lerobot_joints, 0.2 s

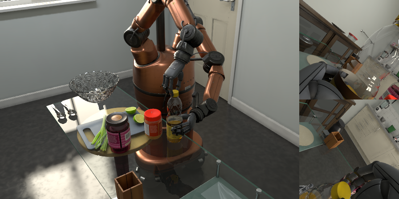R joints -33 48 -47 83 -30 52 92, 572 -269 972, 0 -1 -100, 25 -97 1, 21, tips 12 23 104, 19 58 106, 3 55 106, -10 49 103. L joints 6 114 66 43 24 29 -43, 568 -278 825, -31 -95 0, -95 31 0, 55, tips 13 -9 104, 17 -82 106, 4 -72 105, -11 -74 102. Torso joints 67. Camera 1348 -743 1445, -79 37 -49, 45 89 -5
{"right_j1.pos": -32.7, "right_j2.pos": 48.3, "right_j3.pos": -46.5, "right_j4.pos": 82.9, "right_j5.pos": -30.3, "right_j6.pos": 51.7, "right_j7.pos": 92.1, "right_grip.pos": 27, "right_thumb_x.pos": 11.5, "right_thumb_y.pos": 22.7, "right_thumb_z.pos": 103.9, "right_index_x.pos": 19.5, "right_index_y.pos": 58.2, "right_index_z.pos": 106.3, "right_middle_x.pos": 2.9, "right_middle_y.pos": 55.1, "right_middle_z.pos": 105.5, "right_ring_x.pos": -10.3, "right_ring_y.pos": 48.9, "right_ring_z.pos": 102.5, "left_j1.pos": 6.2, "left_j2.pos": 114.1, "left_j3.pos": 65.7, "left_j4.pos": 43.5, "left_j5.pos": 23.7, "left_j6.pos": 28.5, "left_j7.pos": -43.2, "left_grip.pos": 68, "left_thumb_x.pos": 12.7, "left_thumb_y.pos": -9.4, "left_thumb_z.pos": 104.4, "left_index_x.pos": 17.3, "left_index_y.pos": -82.3, "left_index_z.pos": 106.4, "left_middle_x.pos": 3.6, "left_middle_y.pos": -71.7, "left_middle_z.pos": 105.5, "left_ring_x.pos": -10.6, "left_ring_y.pos": -73.7, "left_ring_z.pos": 102.3, "t1.pos": 67.4}

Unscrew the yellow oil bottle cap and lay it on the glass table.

{"right_j1.pos": -33.2, "right_j2.pos": 45.1, "right_j3.pos": -46.1, "right_j4.pos": 87.5, "right_j5.pos": -33.7, "right_j6.pos": 44.8, "right_j7.pos": 87.6, "right_grip.pos": 6, "right_thumb_x.pos": 6.8, "right_thumb_y.pos": 48.5, "right_thumb_z.pos": 93.7, "right_index_x.pos": 17.3, "right_index_y.pos": 36.7, "right_index_z.pos": 98.8, "right_middle_x.pos": 3.9, "right_middle_y.pos": 45.7, "right_middle_z.pos": 101.8, "right_ring_x.pos": -10.3, "right_ring_y.pos": 49.3, "right_ring_z.pos": 102.6, "left_j1.pos": 6.0, "left_j2.pos": 113.8, "left_j3.pos": 65.3, "left_j4.pos": 43.2, "left_j5.pos": 23.6, "left_j6.pos": 28.9, "left_j7.pos": -42.7, "left_grip.pos": 49, "left_thumb_x.pos": 15.4, "left_thumb_y.pos": -47.6, "left_thumb_z.pos": 93.0, "left_index_x.pos": 17.0, "left_index_y.pos": -68.4, "left_index_z.pos": 108.8, "left_middle_x.pos": 4.1, "left_middle_y.pos": -59.9, "left_middle_z.pos": 103.9, "left_ring_x.pos": -10.7, "left_ring_y.pos": -69.7, "left_ring_z.pos": 102.2, "t1.pos": 67.4}
